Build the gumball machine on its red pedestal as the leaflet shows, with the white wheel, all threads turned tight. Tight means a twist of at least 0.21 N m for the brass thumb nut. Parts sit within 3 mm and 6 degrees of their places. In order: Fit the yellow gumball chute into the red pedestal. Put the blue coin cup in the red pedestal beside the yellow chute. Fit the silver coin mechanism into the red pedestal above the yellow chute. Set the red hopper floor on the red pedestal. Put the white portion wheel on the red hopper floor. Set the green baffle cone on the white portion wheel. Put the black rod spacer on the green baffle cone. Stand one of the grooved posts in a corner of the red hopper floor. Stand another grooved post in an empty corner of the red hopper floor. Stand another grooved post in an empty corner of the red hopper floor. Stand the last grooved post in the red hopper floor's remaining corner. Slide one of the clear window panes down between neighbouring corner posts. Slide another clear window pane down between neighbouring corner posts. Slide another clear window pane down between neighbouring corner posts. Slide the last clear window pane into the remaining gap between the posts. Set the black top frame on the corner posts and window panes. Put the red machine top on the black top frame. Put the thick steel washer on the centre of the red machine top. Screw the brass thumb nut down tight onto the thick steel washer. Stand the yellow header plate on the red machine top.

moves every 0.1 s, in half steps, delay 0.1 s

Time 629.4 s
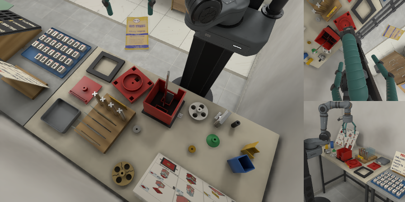C565 R480586375500600500414500551128e538521384

hold
B500495500
B500483500
B500468500
B500455500
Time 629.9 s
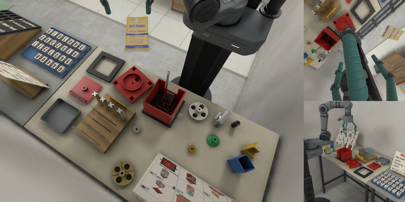C565 R475585378499600500414499551128e533521388

B499448500
B499446500
B500451500
B500461500
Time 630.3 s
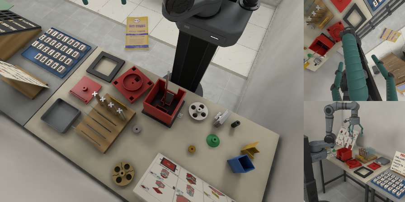C565 R454586391500600500414500551128e513521400

B500476500
hold
hold
hold
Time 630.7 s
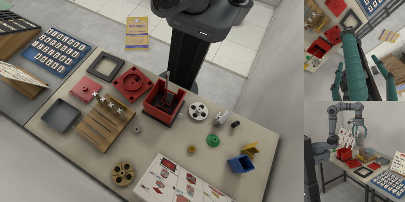C565 R449586394500600499414500551128e507521403

hold
hold
hold
hold
